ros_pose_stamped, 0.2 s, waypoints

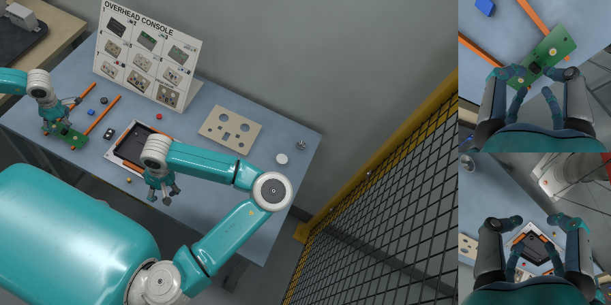R 286 -98 191, 0 0 -100, 0 100 0, 55, tips 0 -34 123, 34 0 123, 0 34 123, -34 0 123. L 361 374 63, 0 0 -100, 0 -100 0, 39, tips 0 26 123, 26 0 123, 0 -26 123, -26 0 123. Base. Camera -54 -369 1166, 49 14 -86, 45 -88 12
right_pose: {position: {x: 0.2860, y: -0.0977, z: 0.1909}, orientation: {x: 0.000, y: -1.000, z: 0.000, w: 0.001}}
right_gripper: {position: 0.0546}
right_thumb: {thumb_x: 0.0000, thumb_y: -0.0337, thumb_z: 0.1233}
right_index: {index_x: 0.0342, index_y: 0.0000, index_z: 0.1228}
right_middle: {middle_x: 0.0000, middle_y: 0.0342, middle_z: 0.1228}
right_ring: {ring_x: -0.0342, ring_y: 0.0000, ring_z: 0.1228}
left_pose: {position: {x: 0.3613, y: 0.3738, z: 0.0633}, orientation: {x: -1.000, y: 0.000, z: 0.000, w: 0.000}}
left_gripper: {position: 0.0394}
left_thumb: {thumb_x: 0.0000, thumb_y: 0.0264, thumb_z: 0.1230}
left_index: {index_x: 0.0264, index_y: 0.0000, index_z: 0.1229}
left_middle: {middle_x: 0.0000, middle_y: -0.0264, middle_z: 0.1229}
left_ring: {ring_x: -0.0264, ring_y: 0.0000, ring_z: 0.1229}
base: {forward: 0.0000, left: 0.0000, turn_left: 0.000}

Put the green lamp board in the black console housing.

right_pose: {position: {x: 0.2860, y: -0.0977, z: 0.1908}, orientation: {x: 0.000, y: -1.000, z: 0.000, w: 0.001}}
right_gripper: {position: 0.0549}
right_thumb: {thumb_x: 0.0000, thumb_y: -0.0340, thumb_z: 0.1234}
right_index: {index_x: 0.0346, index_y: 0.0000, index_z: 0.1229}
right_middle: {middle_x: 0.0000, middle_y: 0.0346, middle_z: 0.1229}
right_ring: {ring_x: -0.0346, ring_y: 0.0000, ring_z: 0.1229}
left_pose: {position: {x: 0.3630, y: 0.3723, z: 0.0276}, orientation: {x: -1.000, y: 0.000, z: 0.000, w: 0.000}}
left_gripper: {position: 0.0280}
left_thumb: {thumb_x: 0.0000, thumb_y: 0.0194, thumb_z: 0.1221}
left_index: {index_x: 0.0181, index_y: 0.0000, index_z: 0.1209}
left_middle: {middle_x: 0.0000, middle_y: -0.0181, middle_z: 0.1209}
left_ring: {ring_x: -0.0181, ring_y: 0.0000, ring_z: 0.1209}
base: {forward: 0.0000, left: 0.0000, turn_left: 0.001}
